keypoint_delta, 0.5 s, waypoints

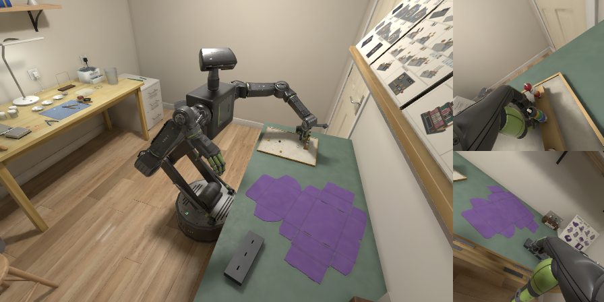R -31 585 681, 0 100 0, 89 0 -45, 96, tips 15 -12 123, 21 106 124, 4 106 125, -13 107 122, -28 104 102. L 567 810 1252, 1 100 1, -17 1 -99, 7, tips 15 -34 124, 23 -57 125, 6 -55 125, -10 -40 59, -22 -41 53. Base. Camera 835, 4 60 80, 100 -6 0

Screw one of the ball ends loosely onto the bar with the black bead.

R500500500500500500500500500 L502433498500499508498499494t500491497i499503499m500504499r500499499l500499499 B500500500
